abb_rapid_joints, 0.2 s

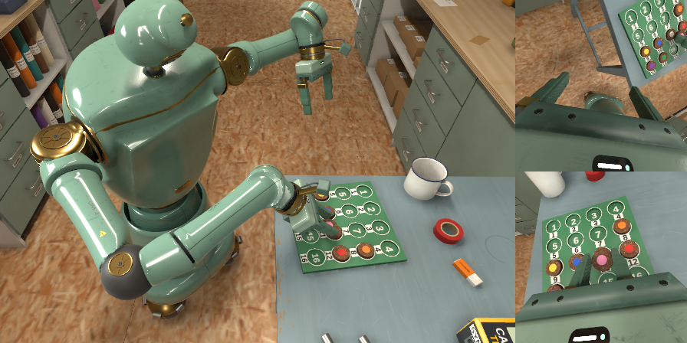R joints 99 16 -80 99 -146 73 20, 609 88 54, 49 52 -70, 73 -68 0, 37. L joints 37 83 22 141 -121 129 13, 392 335 152, 36 -11 -92, 8 -98 15, 110. Torso joints 150. Camera 792 -361 709, -46 51 -73, 74 67 0
T_ROB_R: MoveAbsJ [99.1,15.8,-80.1,99.3,-146.2,72.6,20.1], vmax, fine, tool0;
T_ROB_R: g_MoveTo 36.7;
T_ROB_L: MoveAbsJ [37.2,82.8,22.2,140.8,-121.3,128.6,13.4], vmax, fine, tool0;
T_ROB_L: g_MoveTo 110.0;
Set_torso [150.1];

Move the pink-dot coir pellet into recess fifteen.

T_ROB_R: MoveAbsJ [97.6,21.0,-80.5,107.4,-148.5,74.1,23.1], vmax, fine, tool0;
T_ROB_R: g_MoveTo 32.8;
T_ROB_L: MoveAbsJ [37.2,82.9,22.2,140.8,-121.4,128.6,13.4], vmax, fine, tool0;
